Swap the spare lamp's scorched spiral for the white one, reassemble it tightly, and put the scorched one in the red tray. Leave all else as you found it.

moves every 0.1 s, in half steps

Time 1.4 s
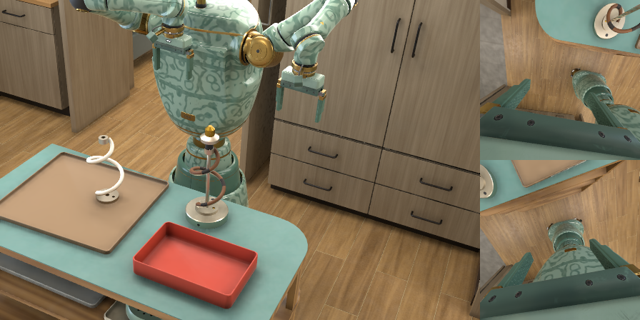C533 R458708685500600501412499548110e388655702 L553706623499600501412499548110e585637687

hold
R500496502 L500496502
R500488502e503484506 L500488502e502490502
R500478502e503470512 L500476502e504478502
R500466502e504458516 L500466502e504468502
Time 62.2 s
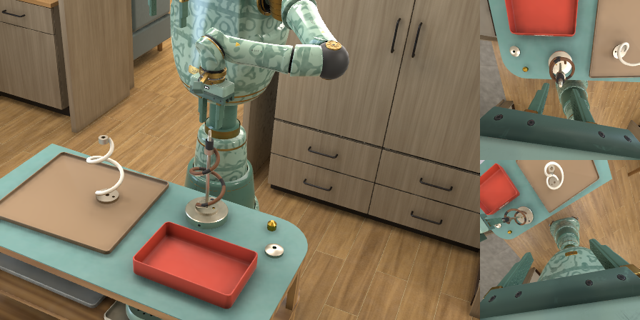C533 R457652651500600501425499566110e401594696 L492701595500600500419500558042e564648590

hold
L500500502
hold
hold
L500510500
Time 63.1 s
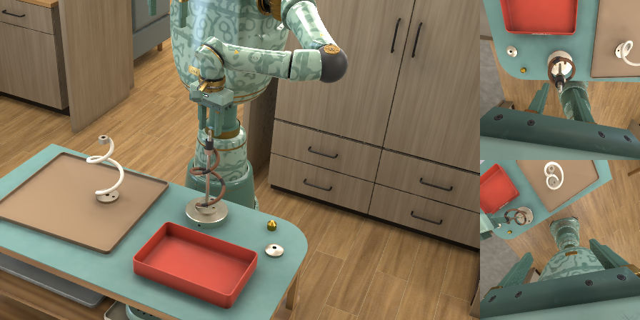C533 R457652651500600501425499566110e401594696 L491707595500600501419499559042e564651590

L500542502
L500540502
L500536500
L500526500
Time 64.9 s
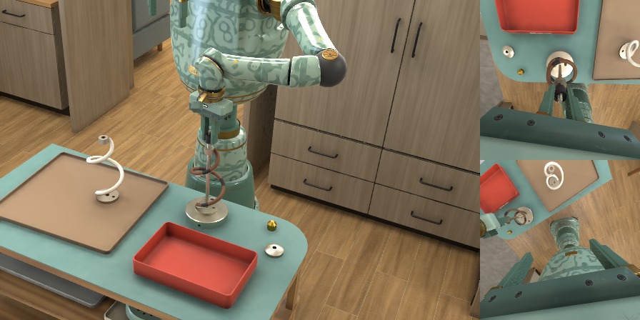C533 R457652651500600501425499566110e401594696 L491712595500600501419499559020e564654591

L500430502
L502428500
L509432495500504500500
L523444489500510500500
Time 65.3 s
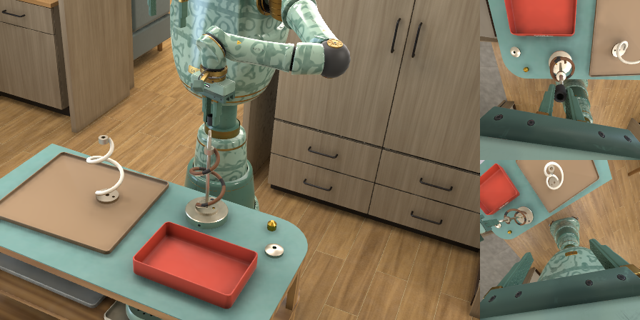C533 R457652651500600501425499566110e401594696 L493698594499600500421499561020e565647590

L550464476500522500500
L572486464500534498500
L578510459500544498500
L572534462500548498500
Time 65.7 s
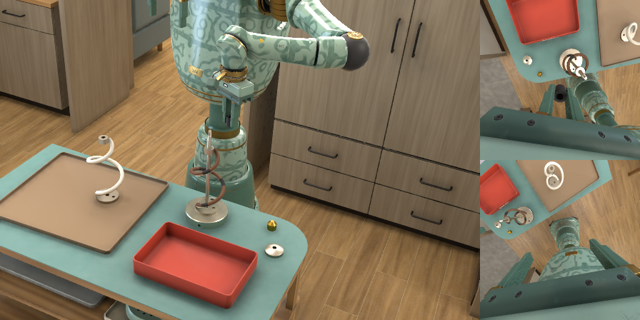C533 R457652651500600501425499566110e401594696 L507697587500600501439499579020e577643594

L557560472500548500500
L542580479500548500500
L530598485500548500500
L523606487498548500500
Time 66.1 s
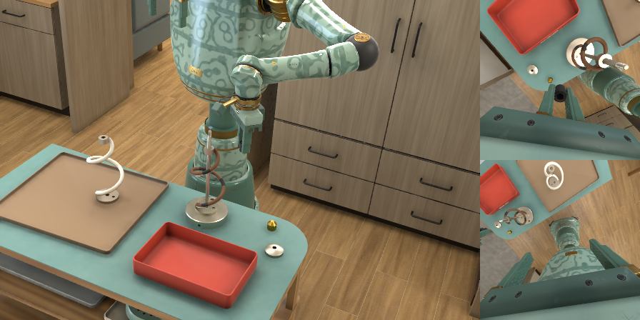C533 R457652651500600501425499566110e401594696 L515714582500600502469499595020e584645599

L521610490498548500500
L519610492498550500500
L519610492500550500500
L519610492500548502500
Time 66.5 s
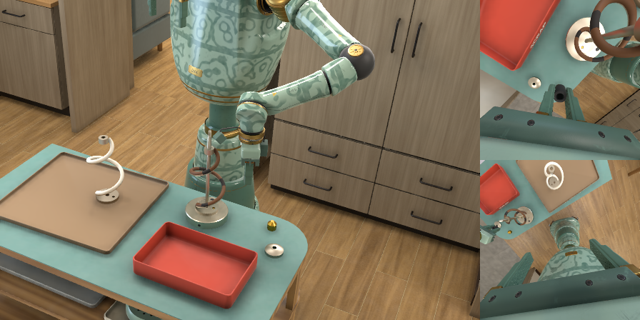C533 R457652651500600501425499566110e401594696 L519738580501600502504498600020e583653599

L519612492498548502500
L517610492498548500500
L517606492498546500500
L515600492498542500500
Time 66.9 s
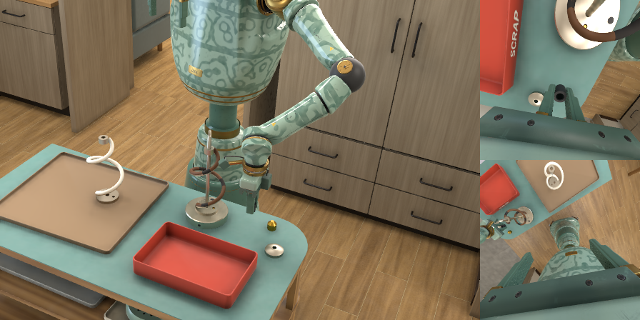C533 R457652651500600501425499566110e401594696 L523760578500600501536499593020e579662600

L511586495498532500500
L506572497500522500500
L502556500500512500500
L500542500
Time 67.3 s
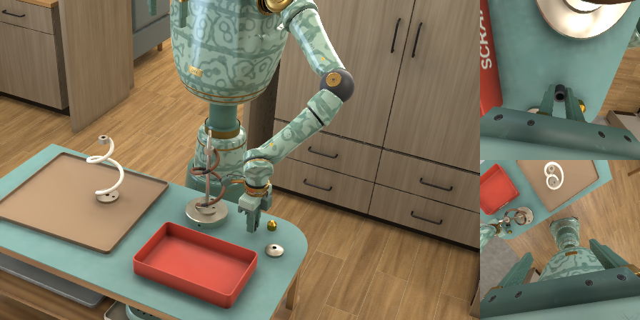C533 R457652651500600501425499566110e401594696 L524774578500600501548499588020e573671602

L500526500
L500516500
hold
hold
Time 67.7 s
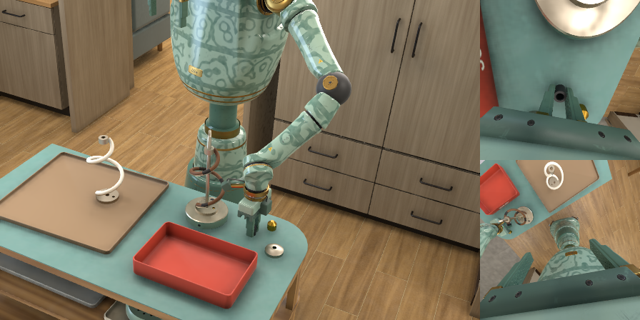C533 R457652651500600501425499566110e401594696 L524778577500600501549499587020e572674602

hold
L500500500
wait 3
L500500500500500500520
hold
hold
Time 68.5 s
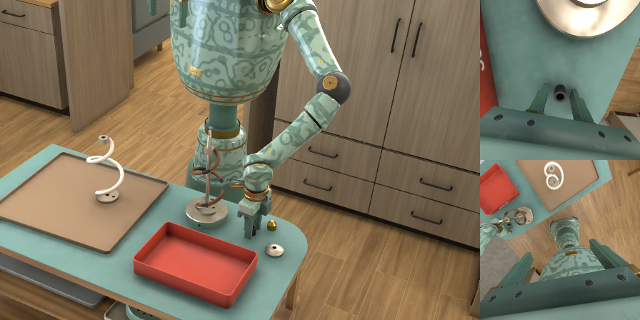C533 R457652651500600501425499566110e401594696 L524778577500600501549499587040e571674602

hold
hold
L500492502
L500484502
L500468500
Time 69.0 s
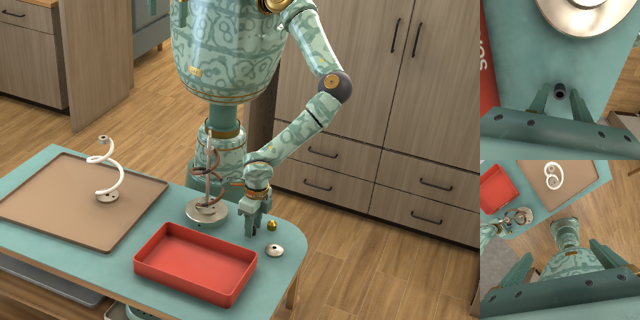C533 R457652651500600501425499566110e401594696 L524776578500600501549499587040e572673602

L498450502
L498434502500498500500
L496428502500496500500
L494422503500490500500
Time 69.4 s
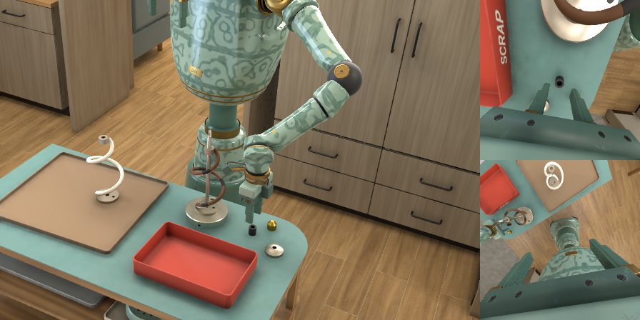C533 R457652651500600501425499566110e401594696 L524762578500600500547500588040e577665601

L489414505500484502500
L485406508502476500500
L481400510502468500503
L477396513500464500500
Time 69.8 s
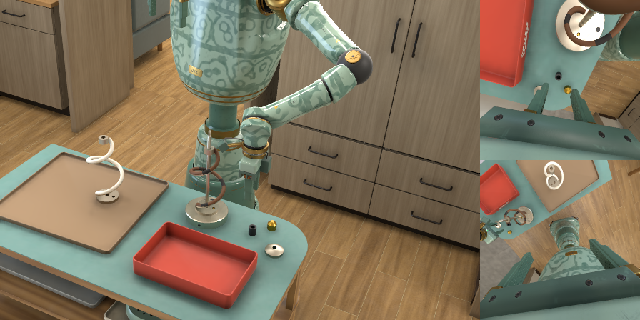C533 R457652651500600501425499566110e401594696 L521742579500600500529500596043e582656600

L477396513500464500500
L477396513502462500500
L475394513502462500500
L475394513502462500500
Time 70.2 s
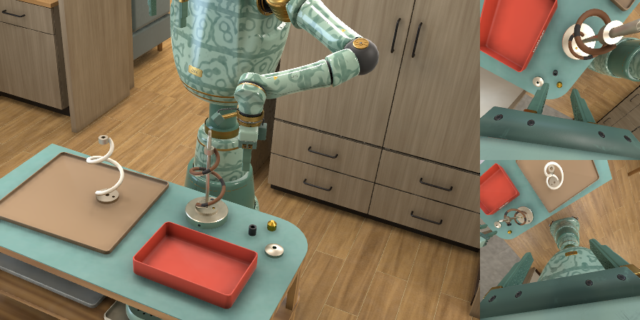C533 R457652651500600501425499566110e401594696 L516720582500600500503500600043e585649600

L475396513502462500500
L470406515502462500500
L460418521500464500500
L445438528500464500500
